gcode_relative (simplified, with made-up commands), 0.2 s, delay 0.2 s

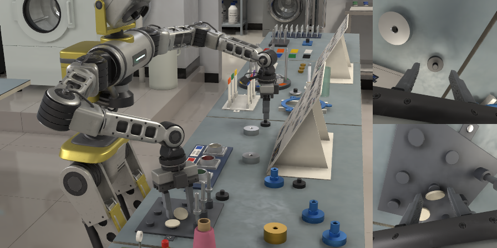R 339 -354 846, 12 -4 -99, 75 65 7, 50. L 435 443 871, 0 0 -100, -21 98 0, 60. Base. Camera 768 -1701 1567, -27 91 -32, 96 28 -2

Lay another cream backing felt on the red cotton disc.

T1 G91 G1 X0.0 Y0.0 Z0.0 A0.0 B0.0 C0.0 S34.2
